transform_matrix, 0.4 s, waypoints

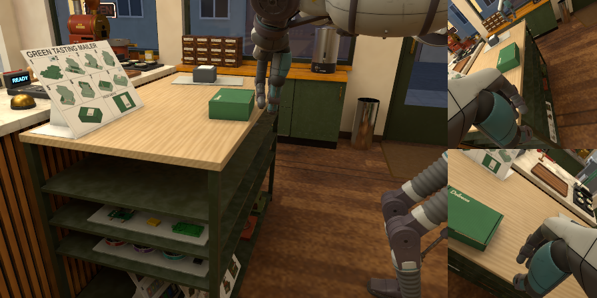R 670 -209 1068, -17 -1 -99, 99 1 -17, 20, tips 21 38 153, 30 79 155, 6 79 154. L 553 560 1058, 0 0 -100, -35 94 0, 25, tips 22 -35 153, 30 -81 155, 6 -80 155. Base. Camera 446 1262 1240, 27 -88 -39, -96 -29 1
right matrix: -0.011 0.986 -0.165 0.670 1.000 0.010 -0.005 -0.209 -0.003 -0.165 -0.986 1.068; gripper: 0.020; thumb: 0.021 0.038 0.153; index: 0.030 0.079 0.155; middle: 0.006 0.079 0.154
left matrix: -0.938 -0.348 -0.005 0.553 -0.348 0.938 -0.001 0.560 0.005 0.001 -1.000 1.058; gripper: 0.025; thumb: 0.022 -0.035 0.153; index: 0.030 -0.081 0.155; middle: 0.006 -0.080 0.155
base: 0.000 0.000 0.000

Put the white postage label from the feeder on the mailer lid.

right matrix: -0.011 0.986 -0.166 0.670 1.000 0.010 -0.005 -0.209 -0.003 -0.166 -0.986 1.068; thumb: 0.022 0.038 0.153; index: 0.030 0.078 0.154; middle: 0.005 0.079 0.154
left middle: 0.006 -0.081 0.155
base: 0.006 -0.011 0.000
